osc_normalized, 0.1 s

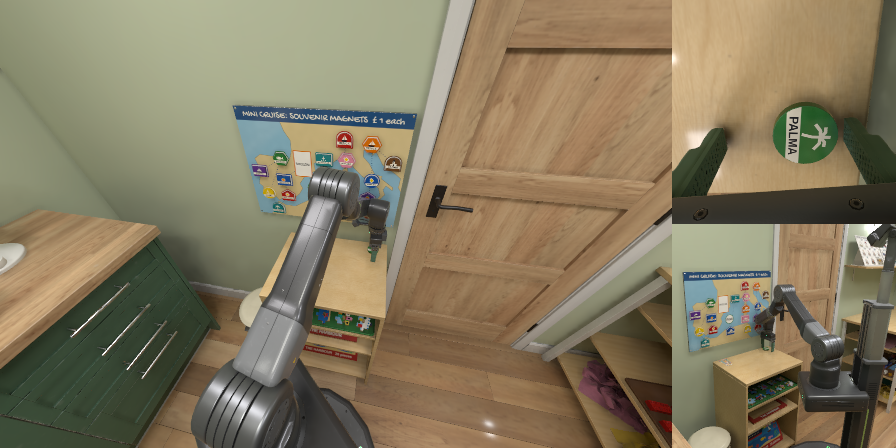R 316 -624 16, 0 0 -100, 68 -74 0, 92. Base. Head -40 40. Camera -104 -58 742, 59 -49 -64, -64 -77 0

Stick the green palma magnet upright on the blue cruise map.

[0.000, 0.000, 0.000, 0.000, 0.000, 0.000, 0.06, 0.000, 0.000, 0.000, 0.000, 0.000]
